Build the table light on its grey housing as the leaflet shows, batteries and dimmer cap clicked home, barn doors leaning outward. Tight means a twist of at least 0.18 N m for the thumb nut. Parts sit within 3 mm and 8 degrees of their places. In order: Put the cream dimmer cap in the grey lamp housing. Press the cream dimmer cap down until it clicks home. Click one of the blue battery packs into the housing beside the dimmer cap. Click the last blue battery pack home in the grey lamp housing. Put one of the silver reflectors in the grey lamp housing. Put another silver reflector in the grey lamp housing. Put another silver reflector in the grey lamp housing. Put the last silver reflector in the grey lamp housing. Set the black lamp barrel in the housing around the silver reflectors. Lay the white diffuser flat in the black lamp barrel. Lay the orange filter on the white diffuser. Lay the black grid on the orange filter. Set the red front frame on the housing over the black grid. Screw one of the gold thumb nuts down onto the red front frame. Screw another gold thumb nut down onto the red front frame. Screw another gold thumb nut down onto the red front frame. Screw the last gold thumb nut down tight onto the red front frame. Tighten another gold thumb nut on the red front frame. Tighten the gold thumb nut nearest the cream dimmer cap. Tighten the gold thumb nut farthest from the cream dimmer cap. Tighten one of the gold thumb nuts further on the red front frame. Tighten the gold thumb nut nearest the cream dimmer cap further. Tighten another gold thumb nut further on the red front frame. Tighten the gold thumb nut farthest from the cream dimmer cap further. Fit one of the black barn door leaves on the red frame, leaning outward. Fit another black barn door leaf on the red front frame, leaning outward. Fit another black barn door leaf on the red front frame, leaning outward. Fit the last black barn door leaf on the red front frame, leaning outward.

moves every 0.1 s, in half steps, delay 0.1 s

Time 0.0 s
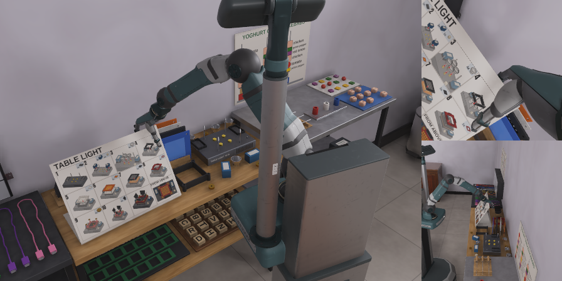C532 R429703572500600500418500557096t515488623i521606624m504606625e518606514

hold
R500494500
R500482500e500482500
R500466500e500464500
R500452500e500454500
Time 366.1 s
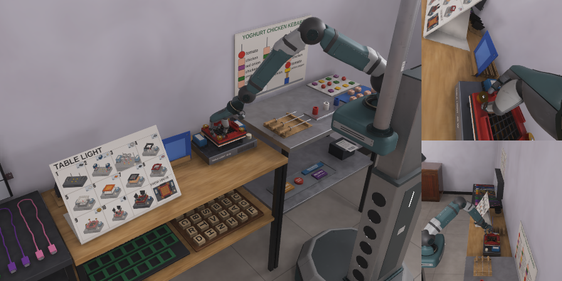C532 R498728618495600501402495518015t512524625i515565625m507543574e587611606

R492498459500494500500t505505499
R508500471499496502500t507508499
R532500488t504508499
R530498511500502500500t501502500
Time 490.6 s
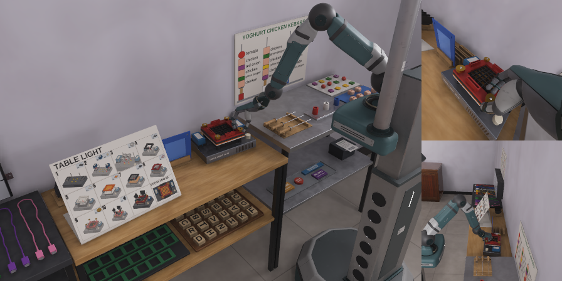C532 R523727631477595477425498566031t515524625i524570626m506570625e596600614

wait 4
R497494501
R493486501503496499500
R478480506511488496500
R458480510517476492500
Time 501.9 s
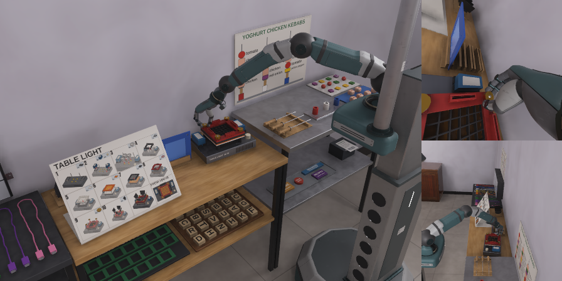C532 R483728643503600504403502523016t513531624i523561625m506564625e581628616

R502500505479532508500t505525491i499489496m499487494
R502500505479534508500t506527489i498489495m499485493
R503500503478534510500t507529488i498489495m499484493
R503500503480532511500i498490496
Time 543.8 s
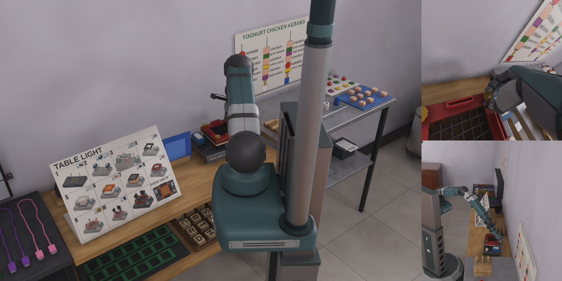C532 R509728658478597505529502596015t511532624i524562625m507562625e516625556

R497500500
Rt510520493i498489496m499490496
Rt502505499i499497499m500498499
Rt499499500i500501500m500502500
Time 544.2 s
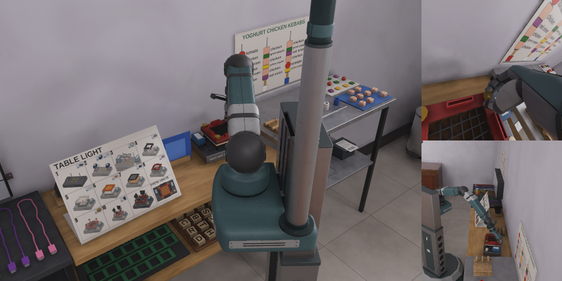C532 R509728658478597505529502596016t512531624i524562625m507562625e516625556

Rt500497500i500504500m500504500
Rt501494500i500507500m500506500
Rt503493500i500507500m500507500
Rt503495500i500504500m500504500
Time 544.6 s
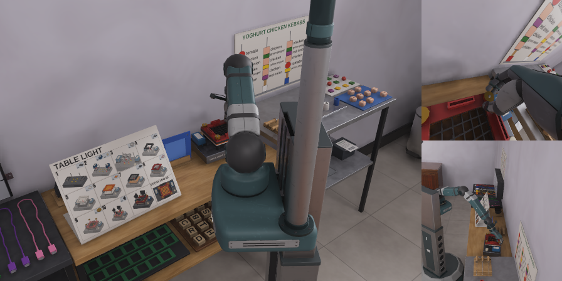C532 R509728658478597505529502596026t512526624i524568625m507567625e516625556

Rt503499500i500501500
hold
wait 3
R501500498
hold
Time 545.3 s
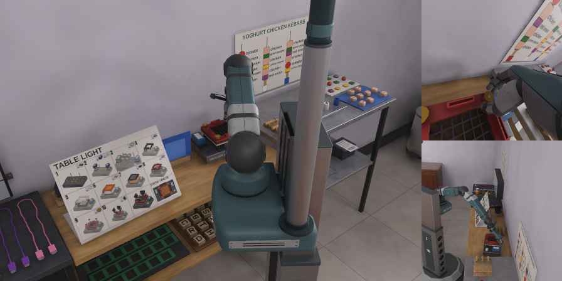C532 R509729658478597505529502596031t515524624i524570625m507570625e516625556

hold
R499498502501494496500
R497498500500486490500
R494498501500472480500
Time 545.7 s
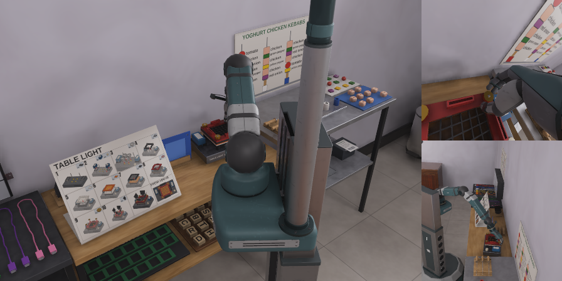C532 R509728658480598504526501597031t515524624i524570625m507570625e516625556

R493500499501460470500
R491500498500452464500
R491500498501450463500
R491498498501450463500
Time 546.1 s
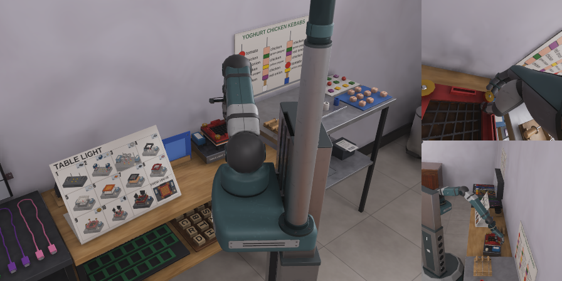C532 R508728658501600502497498600031t515524624i524570625m507570625e515625556

R492500497500454467500
R494500498501466476500
R497500498501480486500
R498500499501490493500
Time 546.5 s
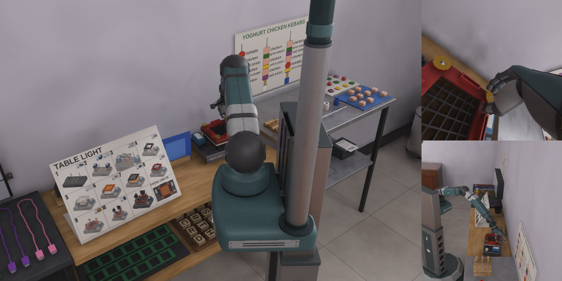C532 R508728658521597506467501594031t515524624i524570625m507570625e513625556

hold
hold
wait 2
Rt500504500i500495500m500496500
R502500501
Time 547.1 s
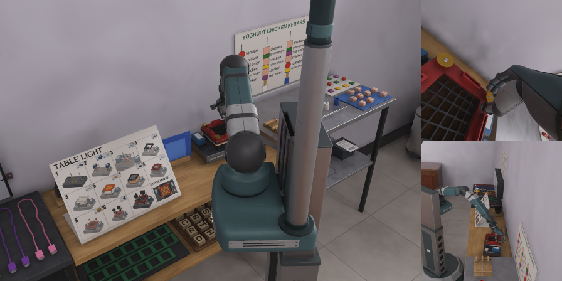C532 R508728658522597506465502594029t515525624i524569625m507569625e513625556

Rt500504500i500495500m500496500
Rt500503500i500495500m500496500
Rt500503500i500495500m500496500
Rt500503500i500495500m500495500
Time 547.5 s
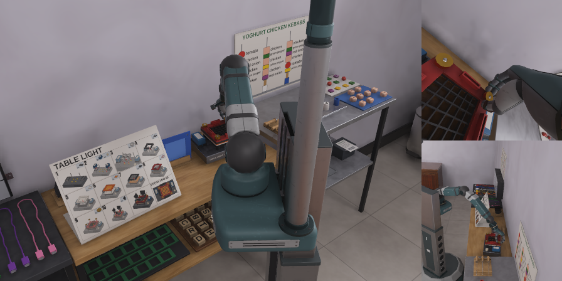C532 R508728658522597506465502594020t515528624i524563625m507565625e513625556

Rt500503499i499498499m500498499
Rt501515496i498493498m499493497
Rt503526490i498488495m499488494
Rt503528489i498486495m499486494
Rt503528489i498484494m499485494
hold
R500498500498506503500t502528489
R502498501496514512500m500486494
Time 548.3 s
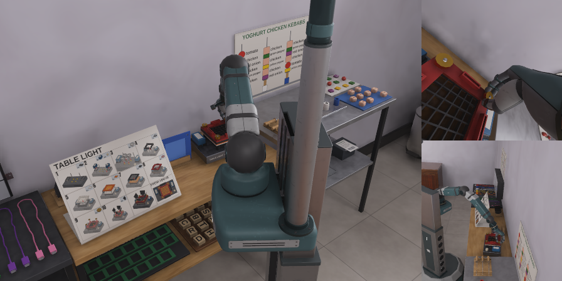C532 R508728658522597506466502594015t516531624i524561625m505563625e513626556

R502498501495522516500
R503498502496524518500
R503500502496526518500
R504498501496526518500i497488495
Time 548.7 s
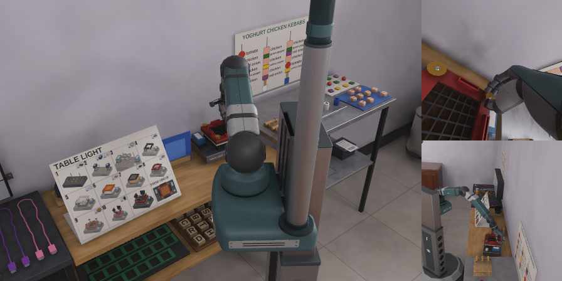C532 R508728658513599501479502598015t514531624i524559625m506563625e514626557

R504500501496526518500
R504500501499526517500
R504500501501526518500
R504500501501526518500t509528488m499484493
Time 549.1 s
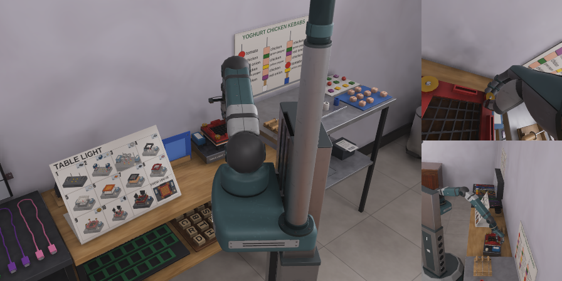C532 R508728658500600498497502600014t511531624i524558624m507564625e514627557

R507500501501526518500
R507500501501526518500
R507500501502526517500
R507500501504526518500t512529488i498491496m498482492
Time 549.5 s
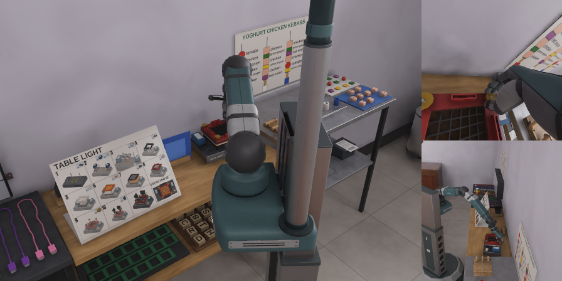C532 R507728658487599500515502599014t509531623i523557624m507565625e515626557

R506500499503520515500
R506502499501512508500t514529488i498492497
hold
Rt516529488
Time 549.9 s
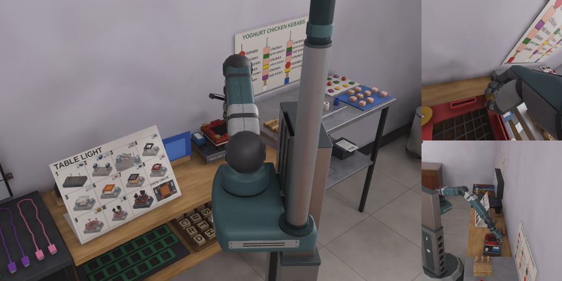C532 R508728658478597505528502596014t508531623i523557624m507566625e516625556

hold
hold
Rt507515495i499495498m499490496
Rt499500500i500499500m500499500
Rt500498500i500502500m500502500
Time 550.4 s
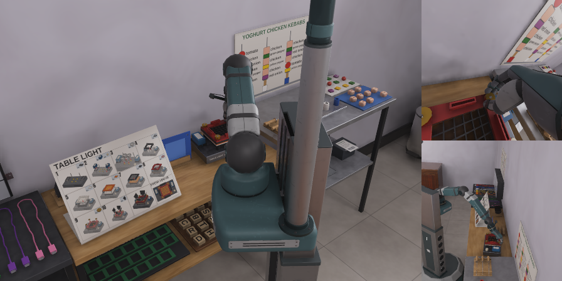C532 R508728658478597505528502596016t511530624i523558625m507566625e516625556

Rt500496500i500504500m500504500
Rt502494500i500510500m500507500
Rt503494500i500511500m500507500
Rt503497500i500509500
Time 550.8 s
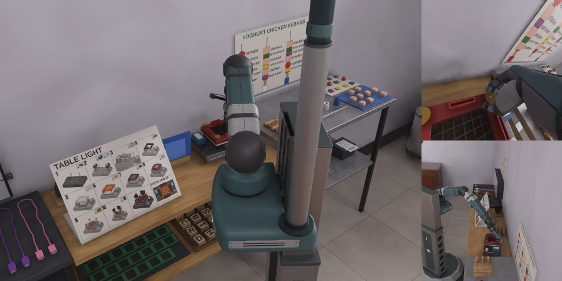C532 R508729658478597504528502596030t512524624i524567625m507572625e516625556

R500498500t503500501i500503501m500499500
R500498500500496497500m500496500
R500498500501490493500
R497498500501480486500i500499500
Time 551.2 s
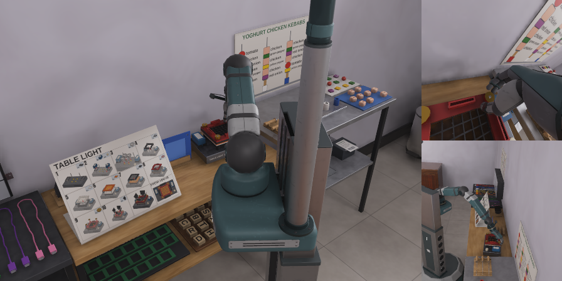C532 R508728658479598504527502596032t515524625i524570626m507571625e516625556

R496498499501466476500
R496500499500454467500
R496500499501450463500
R496500499501450463500
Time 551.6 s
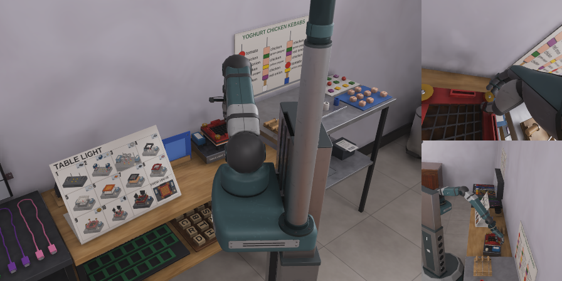C532 R508728658501600502496498600031t515524625i524570626m507570625e515625556

R495500496503450464500
R495500496501460470500
R497500498500472480500
R498500499501484488500
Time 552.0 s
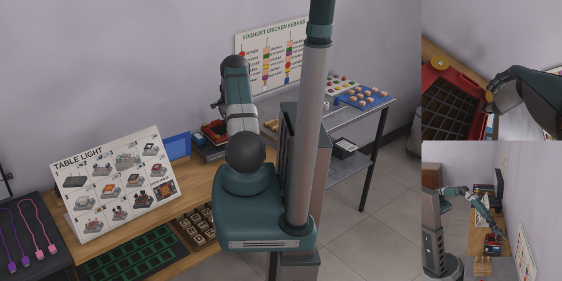C532 R508728658520598505469501595030t515524625i524570626m507570625e513625556

hold
hold
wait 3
Rt500506500i500494500m500495500
R502500501
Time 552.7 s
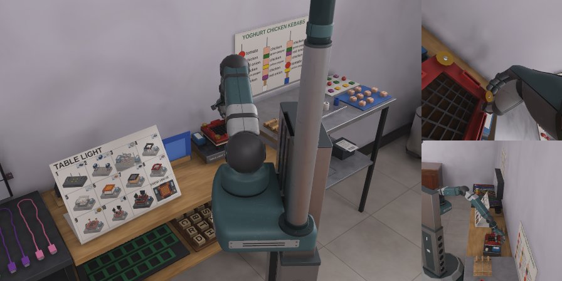C532 R508728658523597507465502593030t515524625i524570626m507570625e513625556

Rt500506500i500494500m500495500
Rt500505500i500494500m500495500
Rt500500499i500499499m500495500
Rt501508498i499495499m500497499
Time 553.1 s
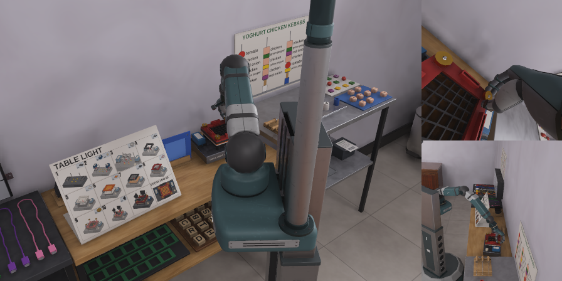C532 R509728658523597507465502594020t515528625i524564626m507563626e513625556

Rt502524492i498488496m499491496
Rt503531488i498484495m499488494
Rm499488494
Rt504529488i497484494m499487494
R499498502498506503500
R500498503495518514500
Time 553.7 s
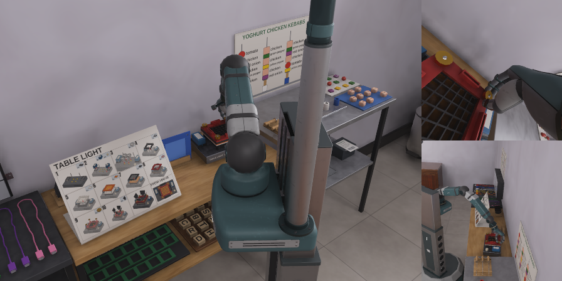C532 R509728658523597507465502594016t514531624i524563626m506562625e513625556

R502498501494528521500t506531487i497483494m500487494
R502498501496532522500t507535484i497482493m500485493
R503498502496532522500t509538481i497480492m499483491
R502498501497532523500t511540480i497480492m499481491
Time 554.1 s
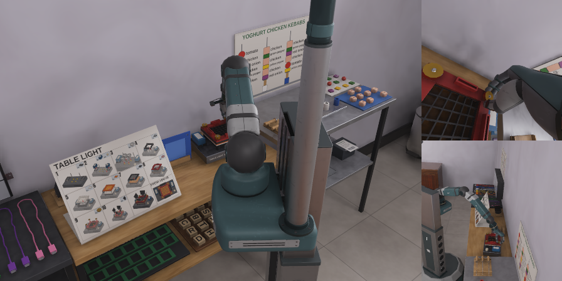C532 R508728658510599500483502599015t510531624i523561625m507563625e514626557

R502498501498532522500
R503498500500532523500t515540480
R503498500500534523500
R501500498502534524500t518540480
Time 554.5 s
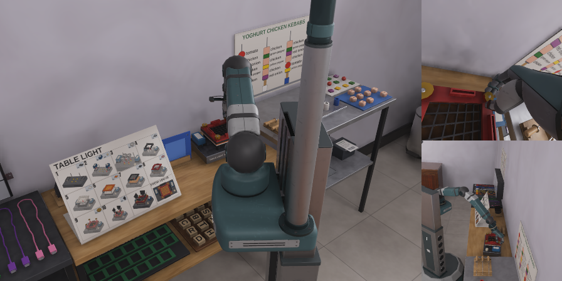C532 R508728658494600499506502600014t507532624i524560625m509564625e515626557

R503500500503532522500m496479490
R503500500506530522500
R503500500505524516500
R503500500503514510500t515540479i497485493m497478489
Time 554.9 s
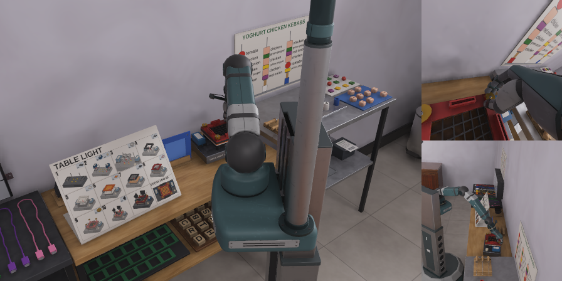C532 R508728658478598505527502596014t510532624i523558625m508565625e516625556

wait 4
Rt510522493i499492497m498487495
Rt500501500i500499500m500499500
Rt500498500i500502500m500502500
Rt500497500i499504500m500504500
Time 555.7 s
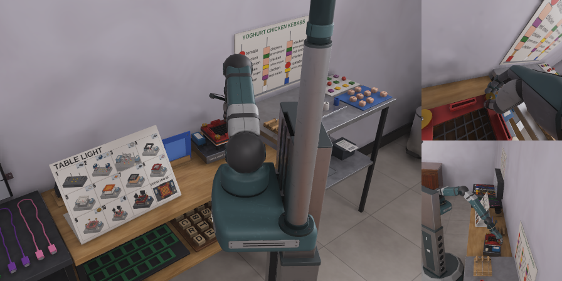C532 R508728658476597506530502595016t510531624i523558625m508566625e516625556

Rt503492500i500510500m500508500
Rt505492500i500511500m499508500
Rt505495500m498502500
Rt503500500i501503500m498497500
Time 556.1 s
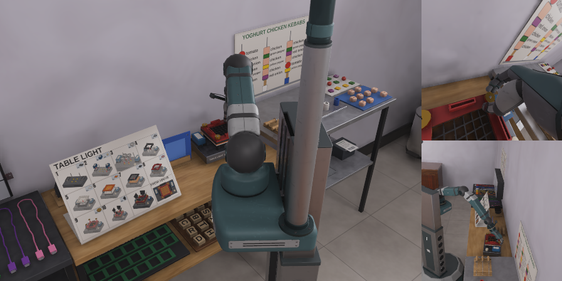C532 R508728658476597506531502595034t513522624i523569625m508574625e516625556

R500496500m499496500
R501490498
R505482491501496496500
R512476479501488488500
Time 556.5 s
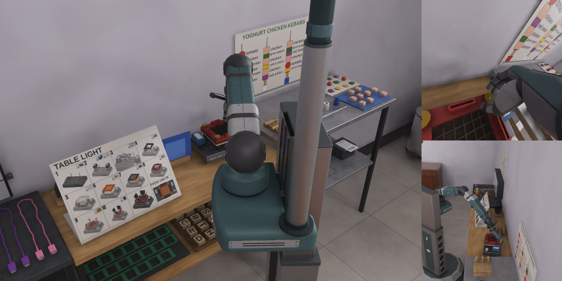C532 R508727658476597506531502595032t514523624i524570625m506570625e516624556

R522474462502478481500
R533478445502468471500
R537486430503460464500
R538490425501456460500
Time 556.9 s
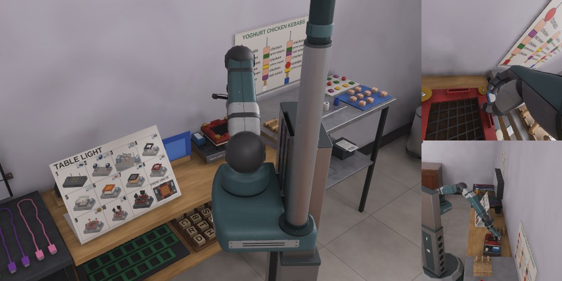C532 R514722649492600505513496599032t515523624i524570625m506570625e518612550

R537492427501458460500
R532500433501462466500
R522506449501472473500
R513512470499484484500
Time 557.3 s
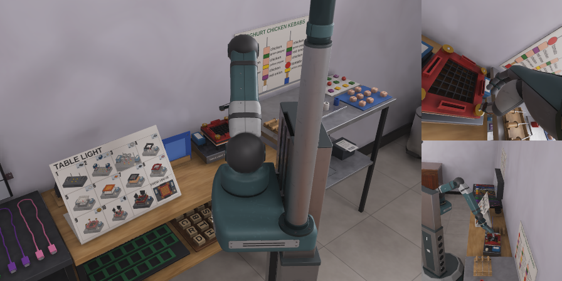C532 R522721636514599507485495599031t515523624i524570625m506570625e520605545

R507512488498492493500
hold
hold
R501500498
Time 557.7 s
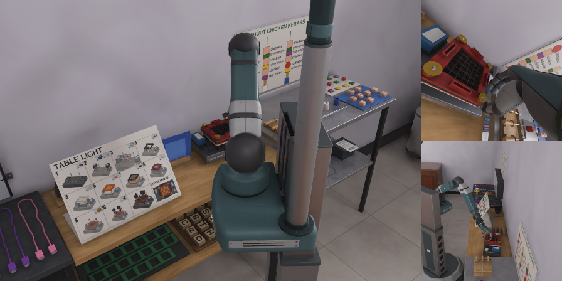C532 R524723632521597508477497597031t515523624i524570625m506570625e520604545

hold
hold
hold
R500508500
R500518500
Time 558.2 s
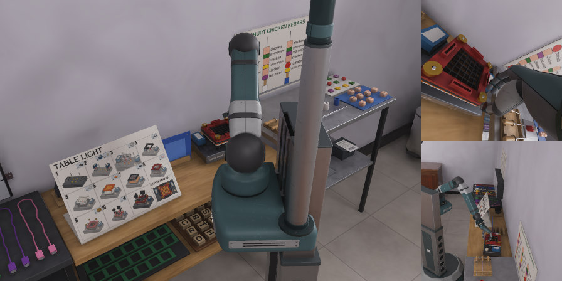C532 R524723632521597508477497597031t515523624i524570625m506570625e520604545

R500524500
R500520500
R500512500502500501500
hold
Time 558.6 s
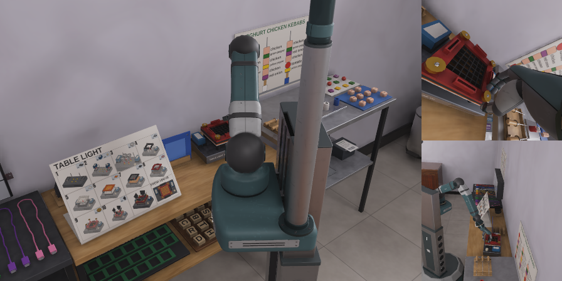C532 R524728632521597508477496597031t515523624i524570625m506570625e520607547

hold
R500500500500500500500
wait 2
Rt501504500i500497500m500495500
R498502499
Rt500504500i500496500m500495500
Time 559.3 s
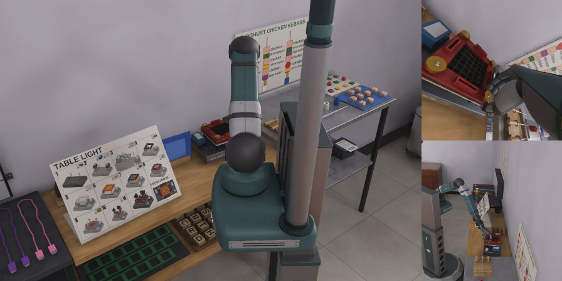C532 R524728632521597509477496597026t515526624i524568625m506567625e520607547

R500500500499502502500t500504500i500497500m500495500
R502500501498512509500t500504500i500496501m500500499
R503500500496522518500t500504500m500501499
R503500500496528522500t500499500i499500500m500499500
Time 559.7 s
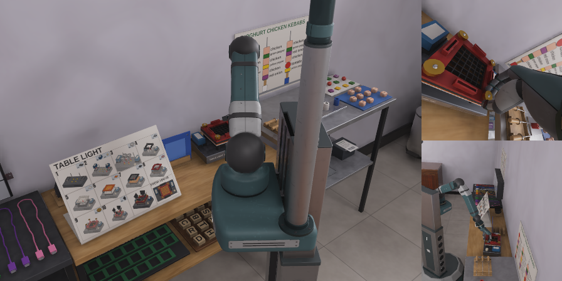C532 R524728632517598507483496598021t515529624i524565626m506565625e520607547

R503500502496528522500t501510497i499495498m500492498
R504500501498528522500t502520493i498490496m499487496
R503500500501528521500t503522492i498489496m499488495
R503500500501528521500t503522492i498489497
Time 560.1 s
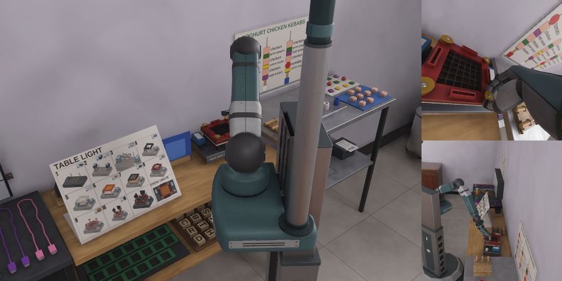C532 R524729632500600503507497600016t513532624i524564625m506563625e522607547

R503498500501528521500t505525491i498488496m500488495
R503500500501528521500t507527489i498487496m500486494
R503500500504528521500t508530487i498486495m500484493
R504500498505528519500t509531487m499484493
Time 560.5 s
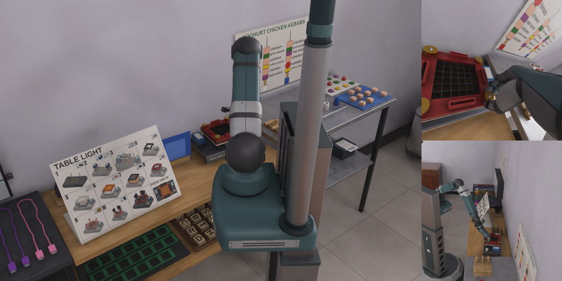C532 R523729632488599505525499597015t510532623i524562625m507563625e522607547

R503500500505526519500t511530487
R501502498503516512500
R501500498502508507500
hold
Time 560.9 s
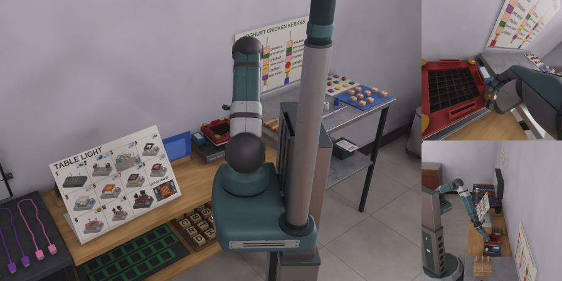C532 R524728632478597510538499592015t509533623i524562625m506563625e523607547

Rt513530487
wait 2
Rt507516495i499493498m499491497
Rt499500500i500499500m500499500
Rt500498500i500502500m500502500
R500502500t500496500i500504500m500504500
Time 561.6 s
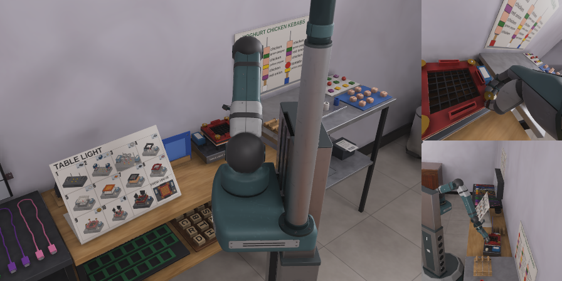C532 R524728632477597511539499592016t509532623i524563625m506564625e523607547

Rt503493500i500507500m500506500
Rt505493501i499507500m500506500
Rt505496501i499503500m500503500
Rm501500500
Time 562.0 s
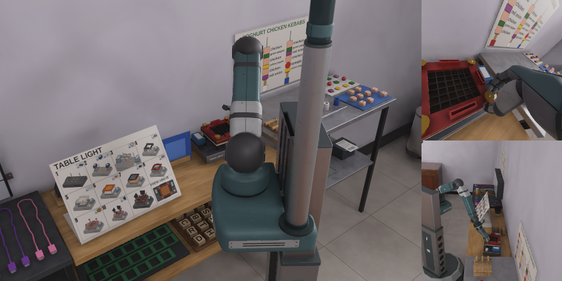C532 R523729632477597511539499592029t511525624i524569625m506570625e523607547

R500498500500496497500t502500500i500499500m500499500
R499498502501490493500m500499500
R496498502499480484500
R496498502498466473500
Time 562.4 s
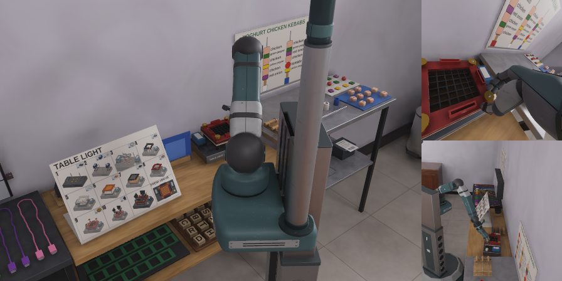C532 R524728632479597510536498593031t514524624i524570625m506570625e523607547

R497498500499456466500
R496498499499452462500
R493498499499452462500
R493500499498454463500
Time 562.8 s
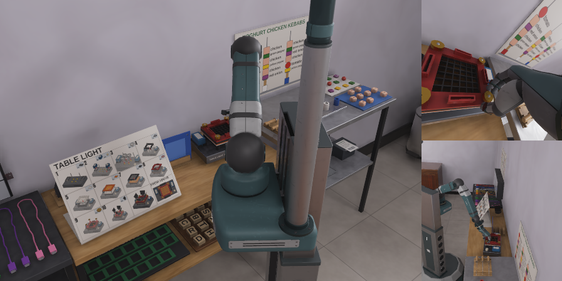C532 R524728632500600506508494600031t515524624i524570625m506570625e522607547

R496500499499462469500
R497500500499474479500
R498500499500486487500
R498500499501494496500
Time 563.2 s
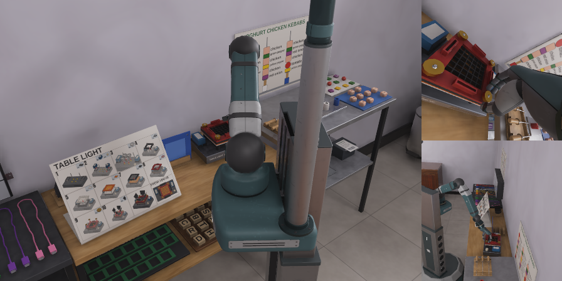C532 R524728632520598508479496598031t515524624i524570625m506570625e520607547

R498500499501498498500
hold
R500500500
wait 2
Rt501504500i500496500m500495500
hold
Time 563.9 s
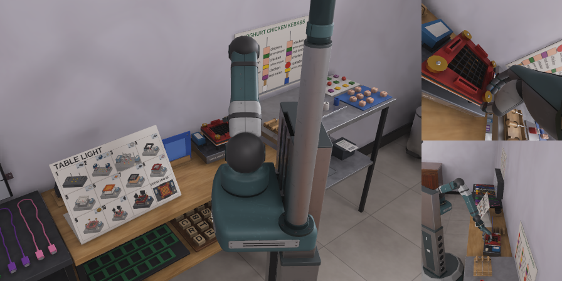C532 R523728632522597509476496597030t515524624i524569625m506570625e520607547

R501500498t500504500i500496500m500495500
R501500498499502502500t500504500i500496500m500495500
R502500501497512510500i500496500m500495500
R502500501495522519500t500504500i500501500m500500499
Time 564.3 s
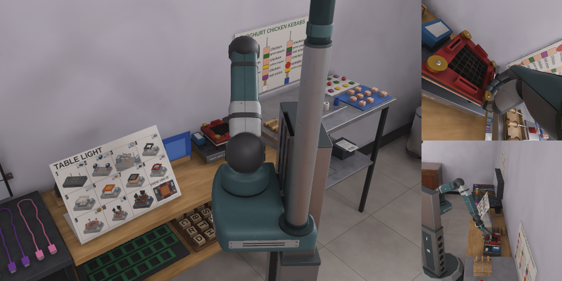C532 R524728632522597509476496597021t515528624i524565625m506565626e520607547

R503500500496528522500t501513496i499494498m500493497
R503500500497530523500t503527489i498487495m499486493
R503500500497530523500t506537482i497481493m499480491
R502500501498530522500
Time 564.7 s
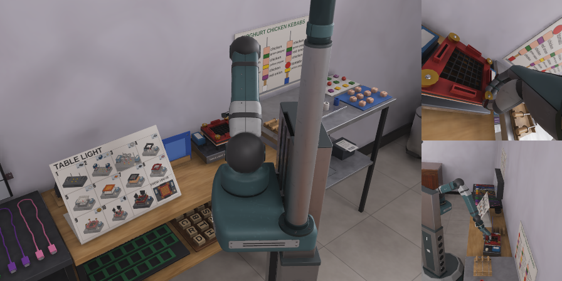C532 R523728632506600503498497600016t513532623i524563625m506563625e521607547

R503500502501530521500i497481493m499480491
R504500501503530522500
R503500500503530522500t510536482i497483493
R503500500503530522500
